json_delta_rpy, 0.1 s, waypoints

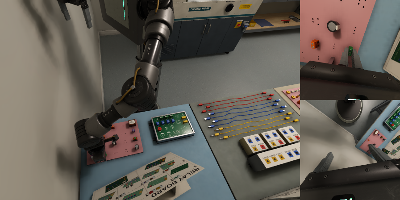R 355 61 513, 0 0 -100, -34 94 0, 110. L 562 415 31, 0 0 -100, 47 88 0, 12. Camera 560 717 813, -43 -42 -80, -74 67 5

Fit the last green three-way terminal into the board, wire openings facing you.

{"right": {"position": {"x": 0.2, "y": 0.5, "z": -0.2}, "rotation": {"roll": -0.1, "pitch": 0.0, "yaw": 0.0}}, "left": {"position": {"x": 0.0, "y": 0.1, "z": 20.0}, "grip": 0.08}}
